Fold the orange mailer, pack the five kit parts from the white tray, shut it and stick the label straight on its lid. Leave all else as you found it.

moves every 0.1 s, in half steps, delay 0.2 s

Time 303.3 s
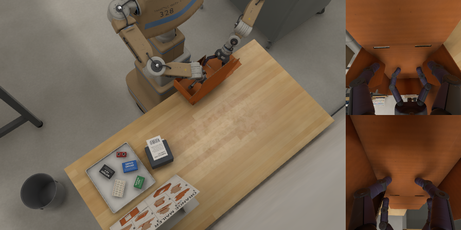C570 R557897451529592525435499576050t500466646i500533646e487812426 L574893471458583463566500425107t500562646i500438646e622802536

Ri500503502 L561468555t500499500i500501500e529462562
L555456555497498500500t500494500i500507500e527458570
L540478576482490506500t500489501i500507501
L523508599465482513500t500490500i500507500
L519522613459476514500i500506500
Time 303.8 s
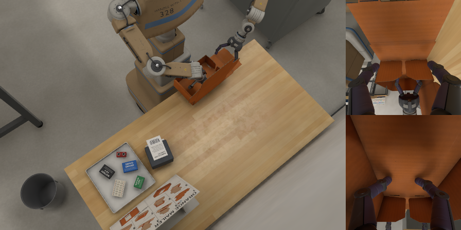C570 R557897451529592525435500576050t500467646i500533646e487812426 L588887489458578454569495428095t500555646i500443646e630795559

L520524615457472513500t500502500i500505500
L518530602458474512500t500503500
L514544585464480508500t500501500
L505574552478488505500t500501500i500503500
L495590515t500495500i500510500
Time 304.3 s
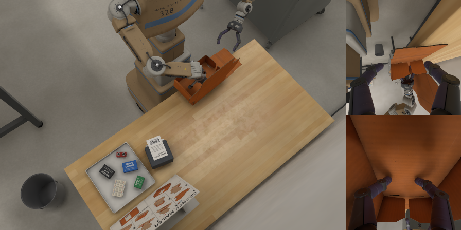C570 R557897451529592525435500576050t500466646i500532646e487812426 L593894513464554424583481447089t500554646i500449646e623804589

Ri500504502 L490562499497498500500t500499500i500501500
L493522499t500498500
hold
hold
R494516500 L483498486t500499500
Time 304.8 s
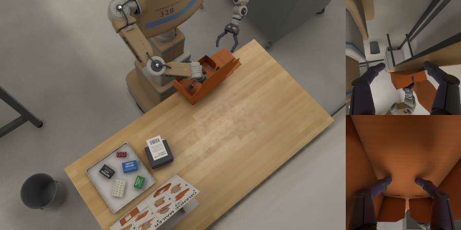C570 R557897451529592525435500576050t500467646i500533646e487812426 L592907515465550421584480450084t500552646i500451646e619816585

L468498475i500499500
R494518500 L464498472
L467492474i500501500
Rt500496501 L469470484503500500500t500495500i500508500
L474446496505504497500t500489500i500517500
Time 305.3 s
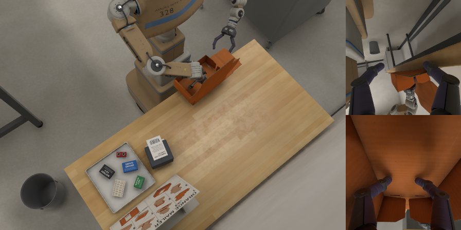C570 R557897451529592525435500576050t500467646i500533646e487812426 L586907510465550421584480450084t500551646i500450646e619818582

L480436496505506497500t500480499i500529497
L479436487507508495500t500478497i500531494
L480440475507512492500t500503500i500493500
Ri500504503 L480444465505514491500t500512501i500482502
L482446456506514484500t500517501
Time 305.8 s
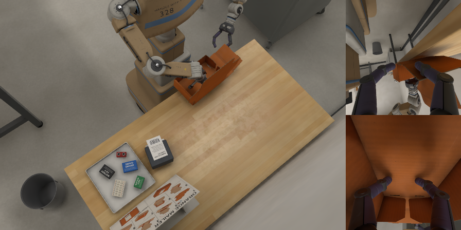C570 R557897451529592525435500576050t500467646i500533646e487812426 L580892507463556426581479444035t500530645i500479643e623806586

L481450452505516475500t500511500
L478456449503522463500t500507500
L473462448504528453500
L479472453502530449500t500502500
L484482460502532449500t500499500e512490418
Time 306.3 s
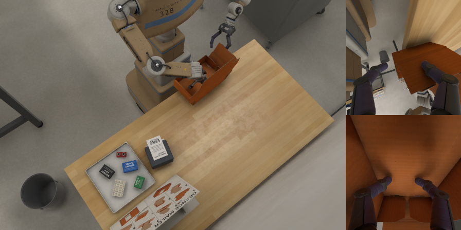C570 R557897451529592525435500576050t500467646i500533646e487812426 L575880494468569435561462431074t500549646i500458646e627801577

Rt500495501 L487486465503532450500e509486410
L488488468503534450500t500498500e502482399
L490492468505534451500t500498500
L492492469508536451500t500498500
L495492469510536451500t500498500
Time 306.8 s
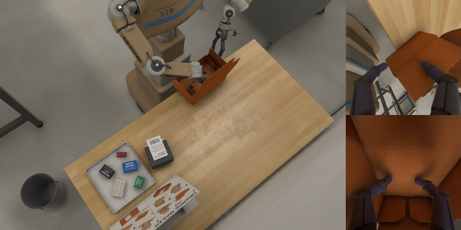C570 R557897451529592525435500576050t500466646i500533647e487812426 L573877486485581444515446417072t500546646i500457646e629798553

Rt500495500 L496492470514534454500t500498500
Ri500505502 L496494468516534453500
L498494469515532455500
L499496480510520469500t500504501
Rt500497501
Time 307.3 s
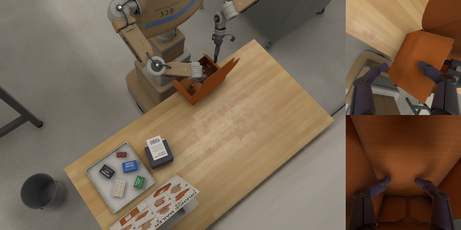C570 R557897451529592526435499576051t500465646i500533646e487812426 L573875477506589455463460416066t500540646i500457646e617786520

Lt500505501
Lt500505500
Rt500498501 L495502496503500497500t500505500
Ri500505503 L496502483511514481500
L495502469520528464500t500501500i500502500
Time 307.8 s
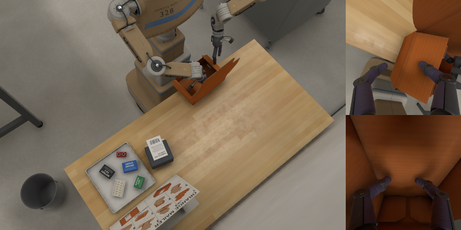C570 R557897451529592525435500576051t500466646i500533646e487812426 L573875477510590457458464416069t500543646i500457646e613784516

Ri500505503 L494506458524536460500i500501500
Rt500498501 L495512456523538461500t500497500i500503500e422490444
R494518500497500500500 L497522463516532469500t500494499i500510499
L498528472510520479500t500486498i500522497
L500530482502512489500t500476495i500535491
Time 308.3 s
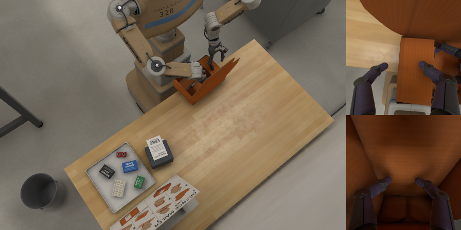C570 R557897451529592526435499576051t500466646i500533647e487812426 L573879466527590467427497431059t500539645i500463646e595781501

L505528488498506493500t500474493i500535488
L504526493495502496500t500505502i500490503
Rt500498500 L499526492496500499500t500512505
Rt500499500 L498530490496500499500t500518506i500485506
L503524497t500504502i500496502e502528504
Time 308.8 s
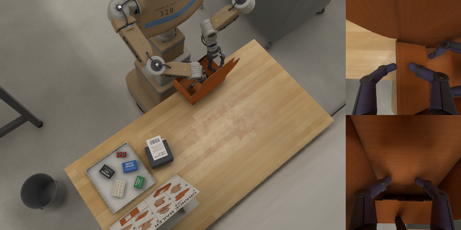C570 R557897451529592525435500576051t500466646i500533647e487812426 L574885464531588465425500434039t500528645i500472645e591786499

Ri500505502 L503520505497500497500t500492498i500510498
L506518508497498497500t500489498i500513497
L506514508497498497500
L505510507497500497500e509522508
L503510508t500493499i500504500e511522509
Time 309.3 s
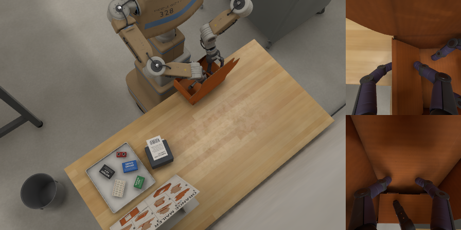C570 R557897451529592526435499576051t500466646i500534647e487812426 L576891463533586462425500434036t500528646i500476645e590792499

L505512507497500500500i500504500
Ri500504502 L502522504496500499500t500494499i500504500e501528508
L499530504497500497500t500495499i500504499e498542511
L499522504t500494499i500506499e499532510
Rt500499500 L502506504t500494499i500508498
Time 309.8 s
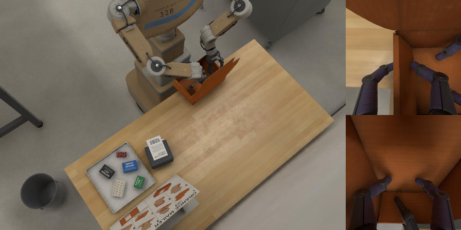C570 R557897451529592526435500576051t500466646i500533647e487812426 L576896464535585460425500434027t500523645i500479645e591799501

L505498504t500494499i500509498
L505498504t500492498i500510497
L506498505t500490497i500510497
L506496505t500489497i500511497
L506496508t500488496i500512496
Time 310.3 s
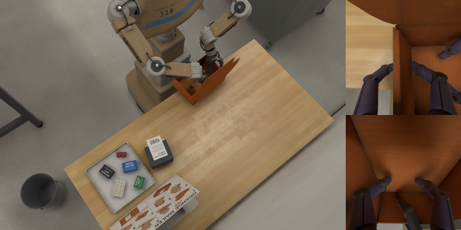C570 R557897451529592526435499576051t500466646i500533646e487812426 L577896465534585460424500434023t500522645i500482645e592800502

L506494508t500487496i500512496
Rt500500501 L508494507t500485495i500512495
Lt500484494i500513495
L506496505t500482494i500513495
Lt500482493i500514494
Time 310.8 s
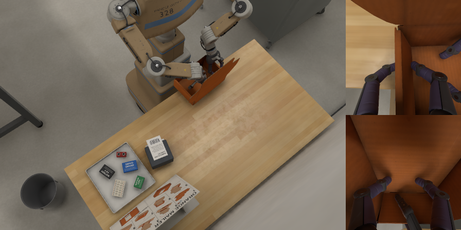C570 R557897451529592526435500576051t500466646i500534646e487812426 L577896465534585460424499435022t500523646i500485645e593800503

Ri500503502 L506494505t500481493i500515494
L506492505t500480492i500516493
Lt500479492i500517493
Lt500478491i500517492
Ri500502502 Lt500477491i500521491
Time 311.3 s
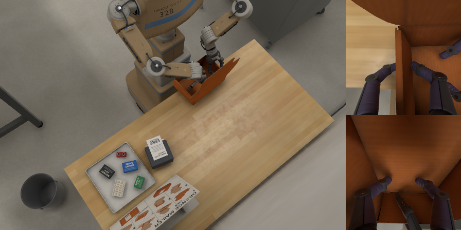C570 R557897451530592526435500576051t500467646i500534646e487812426 L577896465534585460424499435018t500521645i500486644e593800503

Lt500478491i500522490
Rt500499500 Lt500479491i500523488
Lt500483492i500525487
Lt500484493
Ri500502502 L499494502497500497500t500486494i500522489
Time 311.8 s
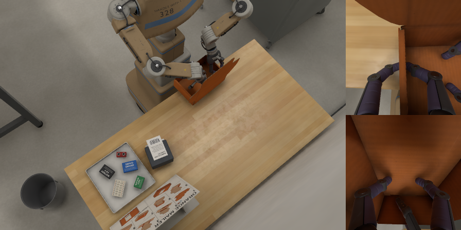C570 R557897451529592525435500576051t500467646i500534646e487812426 L578896466534585460425500434003t500510643i500490644e593800503

L499496502489500491500t500492497i500513494
Ri500502502 L497498500483500486500t500497499i500507497
L497502500480500483500t500498499i500505498
Ri500502502 L497504500479500482500t500497499i500508497
L497506500479500482500t500496499
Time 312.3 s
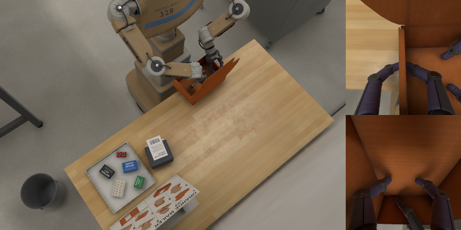C570 R557897451529592526435500576051t500466646i500533646e487812426 L578896466542577452425500434005t500511644i500489645e588805502

L496510502479500482500i500510496e437542496
L496508502486500488500t500494498i500513495e448522493
Lt500492497
Rt500500501 L499508502i500514494
L499508502
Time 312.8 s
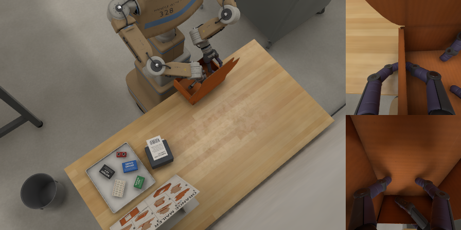C570 R557897451529592525435500576051t500466646i500533646e487812426 L578896465548567444424500435005t500510644i500488645e579810500

R494516500i500501503 L499508502495498496500
R497510500497500500500 L502506501509498505500e525494505
R500502500500502500500 L503504500523498517500
R501502498 L504500498530498526500i500513495e572458517
R501502498i500502501 L501496496529500528500
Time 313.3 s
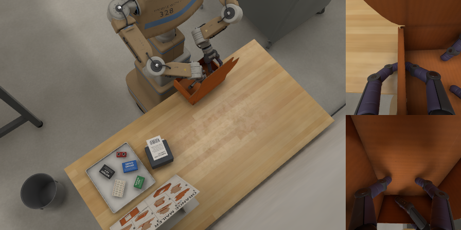C570 R557897451529592526436499576050t500467647i500533648e487812426 L578897465542578453425501434004t500510644i500489644e585805501

R497502485497502497500i500501500 L496496480518502518500
R490502468t500499499 L490498465506504508500
R484502454498502499500 L484498452500504503500
R483502446497504500500i500501500 L482498445499506502500
R483502443497504500500t500498500 L482498445
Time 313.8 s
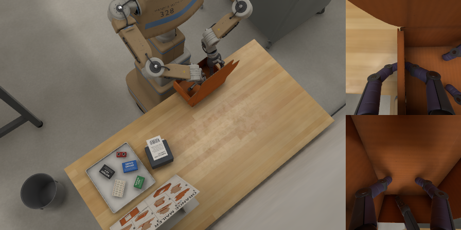C570 R555897444530592525437499578050t500467646i500533647e485811424 L577896457533586462424500435004t500509644i500488645e591799501

R482502445i500501500 L483498443502504501500
R482502445498504499500i500501500 L483498443500504503500e474518493
R483502446 L484498444499506502500e479520497
R486500451497502500500i500501500 L488498453e474514493
R487500460497502500500 L490498460497504500500e474512493
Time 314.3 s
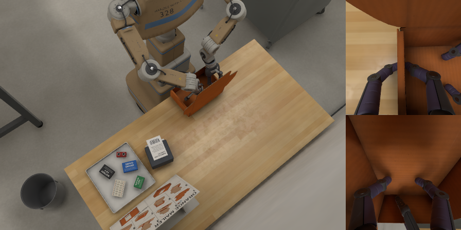C570 R552897429532592524440500580051t500466646i500533647e481809420 L573896441531587461421500438004t500510644i500488645e584801499

R490500478 L493498478t500495498i500511496e486510498
R495500493 Lt500494497i500512495
Lt500497499i500508498
Rt500500499 L499498504500500500500t500498499i500506498
Lt500499499i500505498
